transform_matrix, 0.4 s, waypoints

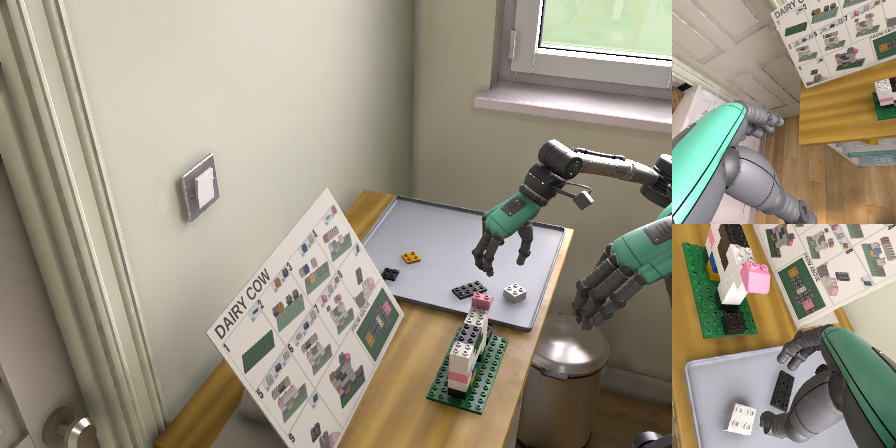R 385 -337 97, 1 -1 -100, 94 33 1, 56, tips 15 11 124, 24 82 125, 6 82 125, -10 40 66, -22 39 60. L 349 95 347, 0 0 -100, -100 0 0, 96, tips 15 12 123, 21 -106 124, 4 -106 125, -13 -107 122, -28 -104 102. Base. Camera 691 751 909, 1 -84 -54, -100 2 -5
right matrix: -0.330 0.944 0.012 0.385 0.944 0.330 -0.007 -0.337 -0.011 0.009 -1.000 0.097; gripper: 0.056; thumb: 0.015 0.011 0.124; index: 0.024 0.082 0.125; middle: 0.006 0.082 0.125; ring: -0.010 0.040 0.066; little: -0.022 0.039 0.060
left matrix: 0.001 -1.000 -0.001 0.349 -1.000 -0.001 0.000 0.095 0.000 0.001 -1.000 0.347; gripper: 0.096; thumb: 0.015 0.012 0.123; index: 0.021 -0.106 0.124; middle: 0.004 -0.106 0.125; ring: -0.013 -0.107 0.122; little: -0.028 -0.104 0.102
base: 0.000 0.000 0.000

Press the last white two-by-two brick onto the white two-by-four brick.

right matrix: -0.507 0.862 -0.001 0.359 0.862 0.507 -0.008 -0.348 -0.007 -0.005 -1.000 0.052; gripper: 0.057; thumb: 0.015 0.010 0.124; little: -0.021 0.039 0.060
left matrix: 0.001 -1.000 -0.001 0.349 -1.000 -0.001 0.000 0.095 0.000 0.001 -1.000 0.346
